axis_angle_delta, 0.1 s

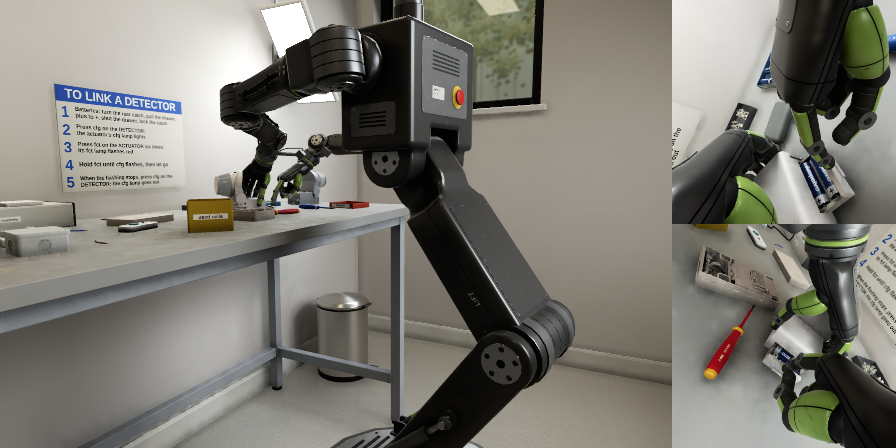R 580 -186 876, 2 5 -100, 42 91 5, 0, tips 33 77 95, 29 109 122, 6 40 64, -10 37 59, -22 38 55. L 617 -72 888, 11 21 -97, -90 43 0, 75, tips 15 -2 124, 21 -92 126, 4 -92 125, -13 -93 122, -28 -100 105. Base. Camera -522 903 988, 64 -76 -12, -77 -64 -1

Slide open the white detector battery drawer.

right position: 0.4 1.0 -0.4; rotation: -0.01 -0.89 -0.45 0.1; thumb: 0.0 0.1 0.0; index: 0.0 0.0 0.0; middle: 0.0 0.0 0.0; ring: 0.0 0.0 0.0; little: 0.0 0.0 0.1
left position: -0.2 0.0 -0.7; rotation: 0.03 0.95 0.30 0.2; gripper: 6.0; thumb: 0.5 -4.7 -0.8; index: 0.0 2.7 -0.1; middle: 0.0 1.4 -0.1; ring: 0.0 0.5 0.0; little: 0.0 0.3 0.2
base: 0.0 0.0 0.0
